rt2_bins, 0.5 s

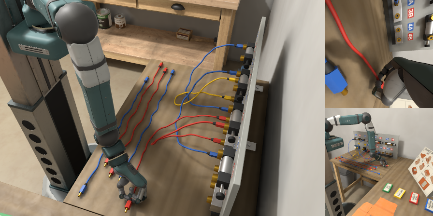R 471 -363 11, -1 -60 -80, 100 -2 0, 0, tips 17 36 105, 19 52 107, 7 43 66. Base. Camera 694 -741 874, -21 67 -71, 95 30 0

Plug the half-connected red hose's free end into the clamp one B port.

0 133 182 190 130 143 157 255 126 122 134 126 133 134 128 129 126 128 128 128
